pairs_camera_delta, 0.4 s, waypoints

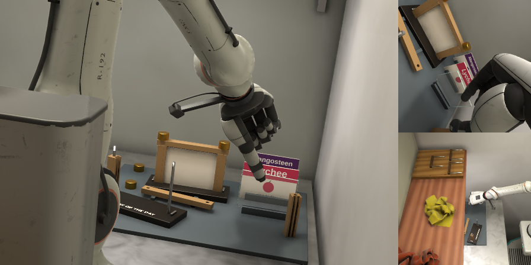R 117 68 1343, 38 88 30, -3 -31 95, 24, tips 22 35 176, 21 99 178, 9 62 105, -14 57 93, -30 55 84. Base. Camera 563, 12 -96 -27

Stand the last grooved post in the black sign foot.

position x=+79 y=+25 z=-6 rotation rx=+0.6 ry=-8.5 rz=+5.8 grip=-1 thumb thumb_x=+0 thumb_y=+0 thumb_z=+0 index index_x=+1 index_y=-1 index_z=-1 middle middle_x=+0 middle_y=+0 middle_z=+1 ring ring_x=+0 ring_y=+0 ring_z=+0 little little_x=+1 little_y=+0 little_z=+0 | base forward=+0 left=+0 turn_left=+0.0
